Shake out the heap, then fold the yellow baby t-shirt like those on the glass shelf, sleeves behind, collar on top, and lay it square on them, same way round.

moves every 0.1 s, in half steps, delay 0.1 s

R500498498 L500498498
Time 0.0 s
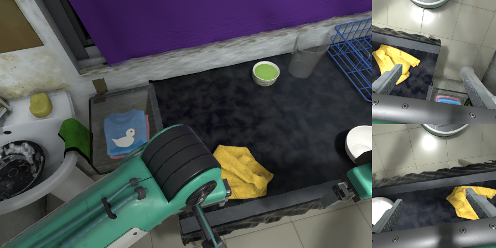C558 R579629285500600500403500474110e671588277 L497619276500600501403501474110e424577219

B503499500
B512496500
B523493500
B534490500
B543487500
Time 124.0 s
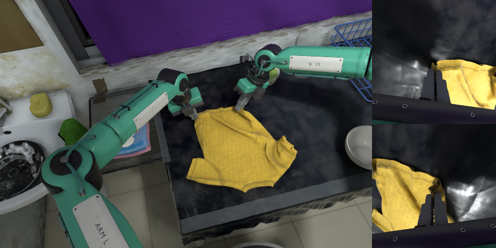C558 R541684381465592480578540547003e637606344 L500685374529595507593470523002e437614290

R534454498497522505500 L509450484501500496500e488478490
R536456497497522505500 L509450484501500494500e488482490
R534456498497520505500 L510452486501500494500e490484492
R532460496497518505500 L508454486501500496500
R528462499499516504500 L506460487501500496500
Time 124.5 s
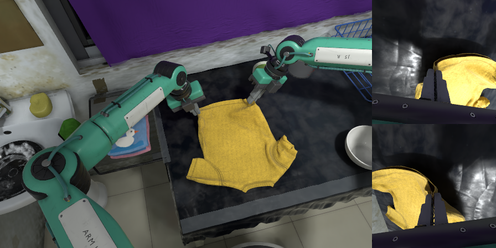C558 R549674381459590485584544532003e649601342 L502674370533594508591466522002e434609287

R524470497498514502500 L506468487
R516478497498512502500 L504474491499500496500
R512486498 L503482495499500496500
R506496499 L502496498
R502502502500502500500 L500506502502500498500
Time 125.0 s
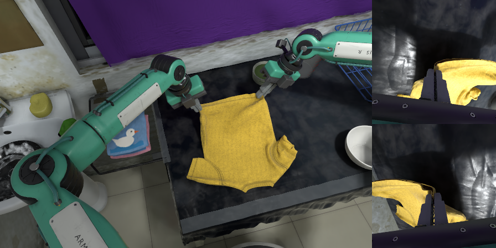C558 R555667380454588489585547522003e657597339 L503666368536593509590463522002e432607286

R499512506 L499512504
R500520508 L497518507502500498500
R496524511 L498524511
R496528513 L496530513
R497532515 L497532515e514516512
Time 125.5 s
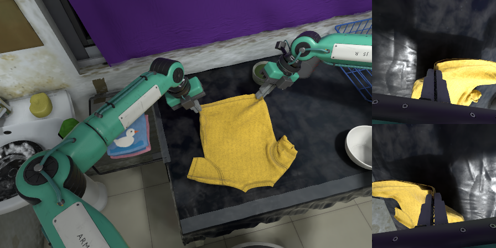C558 R555671383454588489586547521003e655600339 L503670370538592509589461522002e433610286

R497534517 L497534515502500498500e515514513
R495534517e477522508 L497534515e514522512
R495536517 L495534517e516526511
R495536517 L495534515
R497534515 L497534515
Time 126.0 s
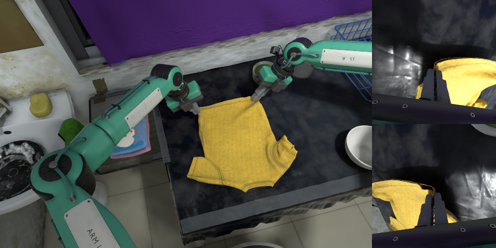C558 R553681388454588489586547521003e650607342 L501681375539592510589460522002e436616289

R497530515 L497532515
R496526513 L496528513
R498522509 L498522509502500498500
R497516507 L497516505
R499508504 L498508502
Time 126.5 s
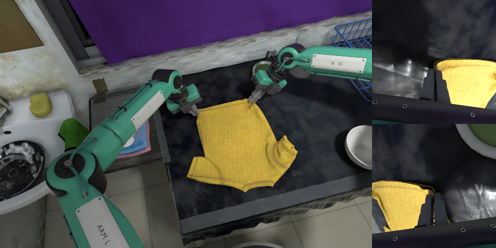C558 R552689392454588489586547521003e647611342 L501688379539591510589460522002e439620291

hold
hold
hold
hold
R502498498500500500510
R502496498500500500513 L500498498
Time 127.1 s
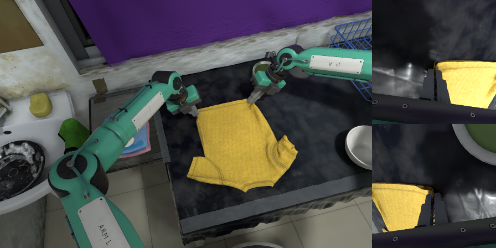C558 R552690393454588489586547521003e646612342 L500690379540591510589459522002e439621291

R504494499
R504494499500500500508
R504494499
R504492497
R506484497
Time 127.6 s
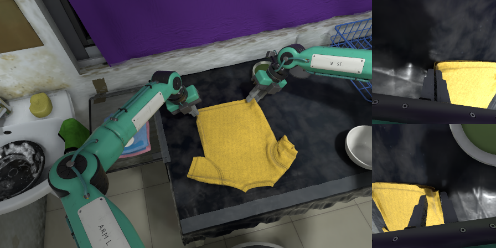C558 R553689393454588489586547521024e646611342 L500690380540591510589459522002e439621291

R508478499500500498500
R512470498501500494500
R511464496503500493503
R511462492503500493500
R508466490502500491500
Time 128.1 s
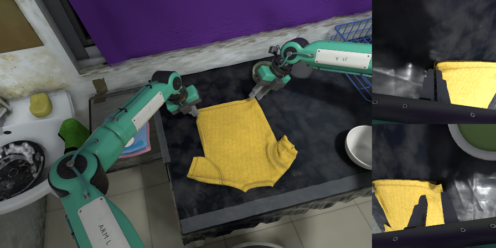C558 R555682392457590490587544522027e649605342 L500690380540591510589459522002e439621291

R505470485502500491500
R501474475502500491500
R499478462504500491500
R493478451506500491500e501460496
R491478441508500490500
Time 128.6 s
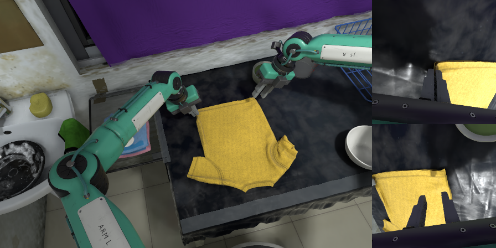C558 R556676387464593492590537523027e650599341 L500690380540591510589459522002e439621291

R487478433508500490500
R486480425510500490500
R483482422510500488500
R478482419510500488500
R476482417510500490500
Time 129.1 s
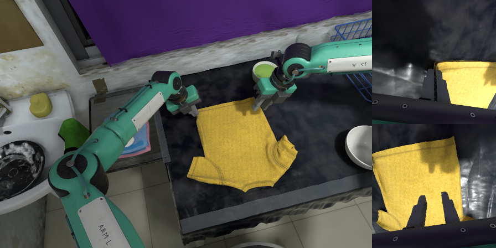C558 R552671367474597501594525525027e648584339 L500690379540591510589459522002e440621291

R476484419510500490500e459454498
R475486421510500488500
R470488426510500488500
R469492433508500490500
R467494443508500490500
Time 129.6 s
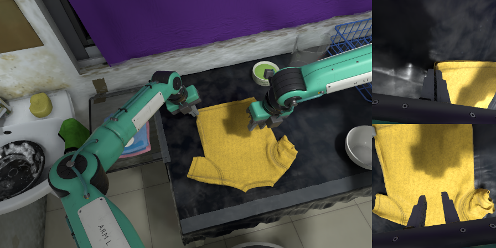C558 R545668347484598511596513527027e636573338 L500690379540591510589459522002e440621291

R464494452508498490500
R459498457506498491500
R454502464506500491500e420488497
R449506467506500491500e411492495
R444508464506500491500
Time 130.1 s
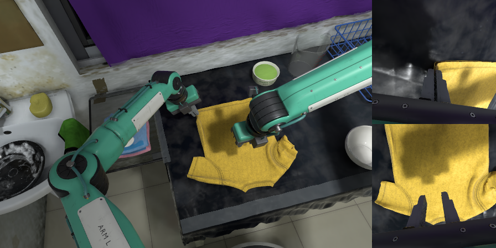C558 R534668335493598518596502528027e615568337 L500690379540591510589459522002e440621291

R438512463506500491500
R434516464506500491500
R432518464504500491500
R432518466504500491500
R430518466506500491500
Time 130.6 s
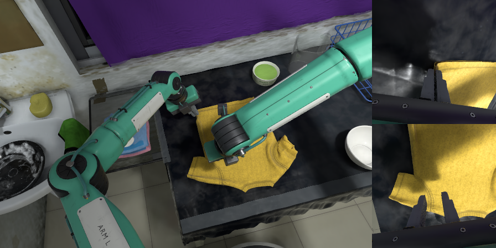C558 R516672326502597523596492527027e589571333 L500690379540591510589459522002e440621291

R431518468506500491500e406522467
R435518470504498491500
R439518471505498493500e431546479
R444516474505500495500e445560488
R451514477505500495500e453564491
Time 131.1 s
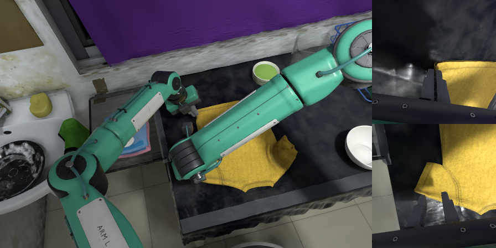C558 R498677318510596527595482527027e569581326 L500690379540591510589459522002e440621291

R460510481503500495500e464560493
R468508482503500495500e472552493
R482504489e487530496
hold
hold
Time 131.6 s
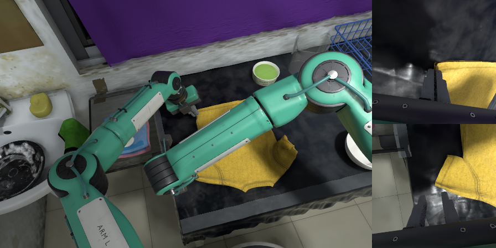C558 R489680314514594530594478527027e562590324 L500690379540591510589459522002e440621291

hold
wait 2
R504498499
hold
hold
R502498500
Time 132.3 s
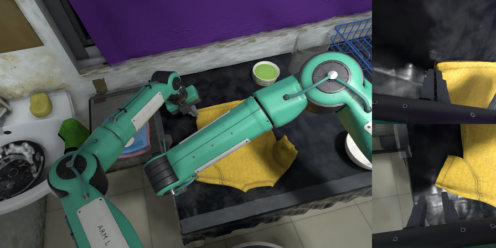C558 R490680315514594530594478527027e563590324 L500690379540591510589459522002e440621291

hold
R502500500
R505506503
R505516507
R509524513
R509530515e511540514
R509532517e518550519
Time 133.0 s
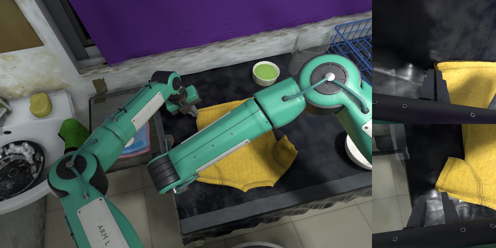C558 R491685317514594530594478527027e564594326 L500690379540591510589459522002e440621291

R509532515e513544514
R509526513
R508520509
R505510505
R502502502
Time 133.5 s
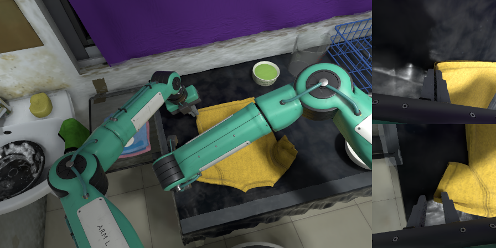C558 R492691320514595530594478527027e565601328 L500690379540591510589459522002e440621291

hold
hold
R504502501500500500494
R509502502500500500487
R509502502
R510502500502500500494
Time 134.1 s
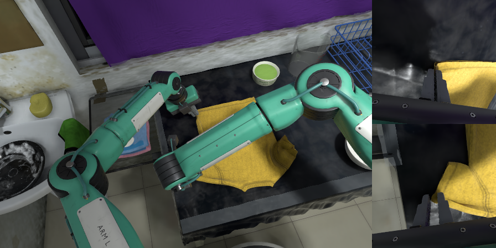C558 R493692321513595529594478527014e566601328 L500690379540591510589459522002e440621291

R510502500
R510502500500500500495
R510502500
R510500500
hold
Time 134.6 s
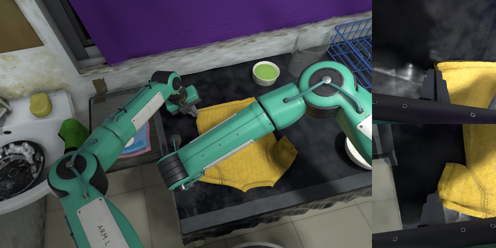C558 R494692321513595529594479527000e568601329 L500690379540591510589459522002e440621291

hold
hold
hold
R502492498
R501482496
R499476496
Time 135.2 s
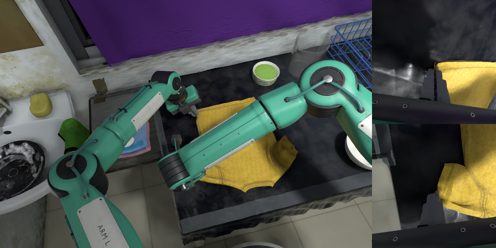C558 R495691321513595529594478527000e568600329 L500690379540591510589459522002e440621291

R497474494500500500513
R497476496496500501500
R495480497492500500523
R496484499488500500500
R496488499486498501513
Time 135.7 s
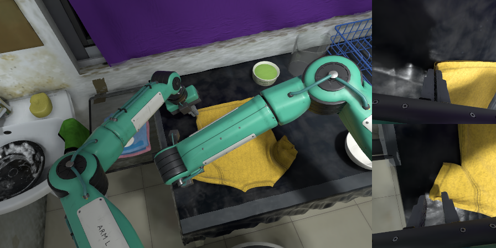C558 R493685320513596524594480528027e569598330 L500690379540591510589459522002e440621291

R498490500485498499500
R500490498487500498500
R500494498492500500500
hold
hold
